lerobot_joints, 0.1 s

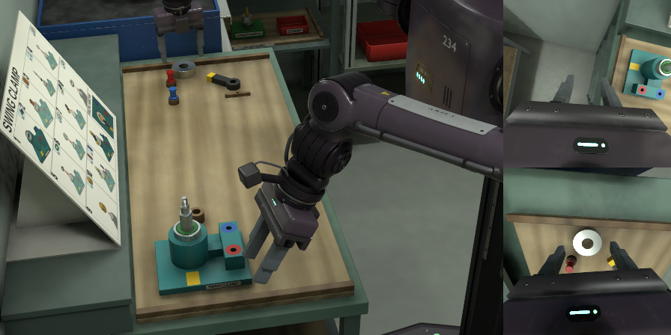R joints 103 70 -122 37 -81 19 -30, 399 -703 66, -1 0 -100, -100 5 1, 79. L joints 114 52 -104 115 -74 -9 -31, 537 194 188, 47 -3 -88, -6 -100 0, 46. Torso joints 727. Base. Camera 832 1047 1010, -26 -77 -58, -94 35 -3
{"right_j1.pos": 102.6, "right_j2.pos": 69.6, "right_j3.pos": -122.4, "right_j4.pos": 36.8, "right_j5.pos": -81.0, "right_j6.pos": 18.8, "right_j7.pos": -29.5, "right_grip.pos": 72, "left_j1.pos": 114.1, "left_j2.pos": 52.1, "left_j3.pos": -103.9, "left_j4.pos": 115.2, "left_j5.pos": -73.9, "left_j6.pos": -8.7, "left_j7.pos": -31.2, "left_grip.pos": 42, "t1.pos": 727.1, "forward.pos": 0.0, "left.pos": 0.0, "turn_left.pos": 0.0}

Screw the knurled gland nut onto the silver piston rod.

{"right_j1.pos": 101.4, "right_j2.pos": 69.9, "right_j3.pos": -122.0, "right_j4.pos": 37.4, "right_j5.pos": -79.9, "right_j6.pos": 18.9, "right_j7.pos": -28.8, "right_grip.pos": 72, "left_j1.pos": 114.1, "left_j2.pos": 52.1, "left_j3.pos": -103.9, "left_j4.pos": 115.2, "left_j5.pos": -73.9, "left_j6.pos": -8.7, "left_j7.pos": -31.1, "left_grip.pos": 42, "t1.pos": 727.1, "forward.pos": 0.0, "left.pos": 0.0, "turn_left.pos": 0.0}
